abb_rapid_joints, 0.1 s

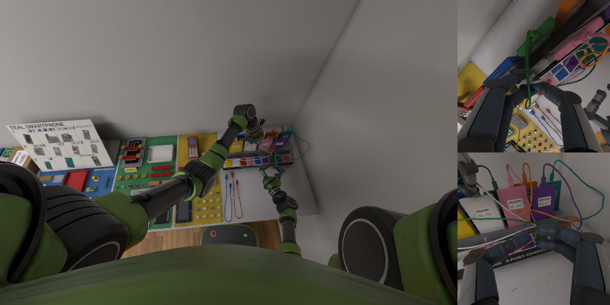R joints 12 -22 84 107 -48 -25, 480 -217 112, 98 -12 -17, -12 -99 0, 13, tips 0 -15 129, 12 14 131, -12 14 131. L joints -27 31 64 34 -92 77, 590 -102 173, 22 -2 -98, -62 -78 -12, 0, tips 0 2 141, 12 -10 147, -12 6 141. Torso joints 816. Base. Head 3 62. Camera 94 1 953, 47 2 -88, 5 -100 0
T_ROB_R: MoveAbsJ [12.2,-22.1,83.7,106.7,-47.5,-25.3], vmax, fine, tool0;
T_ROB_R: g_MoveTo 12.6;
T_ROB_R: Set_thumb [0.0,-15.4,129.3];
T_ROB_R: Set_index [11.5,14.4,130.5];
T_ROB_R: Set_middle [-11.5,14.4,130.5];
T_ROB_L: MoveAbsJ [-27.3,31.0,64.1,34.4,-92.3,76.6], vmax, fine, tool0;
T_ROB_L: g_MoveTo 0.0;
T_ROB_L: Set_thumb [0.0,1.8,140.7];
T_ROB_L: Set_index [11.5,-9.6,146.8];
T_ROB_L: Set_middle [-11.5,6.1,141.2];
Set_torso [816.1];
Set_base [0.0,0.0,0.0];
Set_head [2.8,61.9];

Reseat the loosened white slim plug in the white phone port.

T_ROB_R: MoveAbsJ [12.1,-22.1,83.9,106.6,-47.4,-25.0], vmax, fine, tool0;
T_ROB_R: g_MoveTo 12.8;
T_ROB_R: Set_thumb [0.0,-15.0,129.5];
T_ROB_R: Set_index [11.5,14.2,130.7];
T_ROB_R: Set_middle [-11.5,14.8,130.6];
T_ROB_L: MoveAbsJ [-27.2,31.1,62.7,34.3,-91.9,76.4], vmax, fine, tool0;
T_ROB_L: Set_thumb [0.0,-25.9,121.0];
T_ROB_L: Set_index [11.5,22.7,128.1];
T_ROB_L: Set_middle [-11.5,22.8,129.4];
Set_torso [815.2];
Set_base [0.1,0.0,0.0];
Set_head [2.7,61.8];
